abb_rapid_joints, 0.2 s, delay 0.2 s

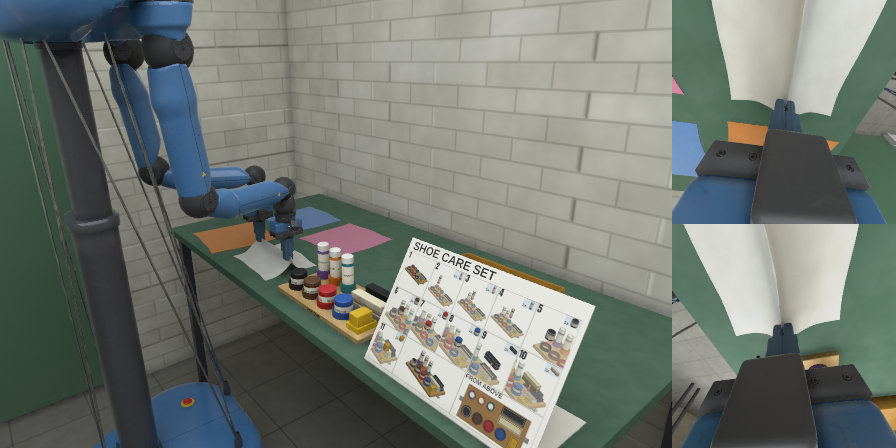R joints -19 -1 89 0 -88 -72, 407 -104 55, 0 0 -100, 100 0 0, 3. L joints -20 -1 89 0 -88 -70, 409 99 56, 1 0 -100, -100 0 -1, 3. Torso joints 826. Base. Camera -277 -1412 680, 52 78 -33, 82 -56 -3
T_ROB_R: MoveAbsJ [-18.7,-1.1,89.0,0.3,-87.9,-71.5], vmax, fine, tool0;
T_ROB_R: g_MoveTo 2.9;
T_ROB_L: MoveAbsJ [-19.6,-0.8,88.9,-0.2,-87.8,-70.5], vmax, fine, tool0;
T_ROB_L: g_MoveTo 2.8;
Set_torso [826.3];
Set_base [0.0,0.0,0.0];

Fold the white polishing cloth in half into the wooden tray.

T_ROB_R: MoveAbsJ [-18.7,-1.6,95.9,0.2,-94.4,-71.5], vmax, fine, tool0;
T_ROB_R: g_MoveTo 5.5;
T_ROB_L: MoveAbsJ [-19.5,-1.3,95.8,-0.3,-94.3,-70.7], vmax, fine, tool0;
T_ROB_L: g_MoveTo 5.3;
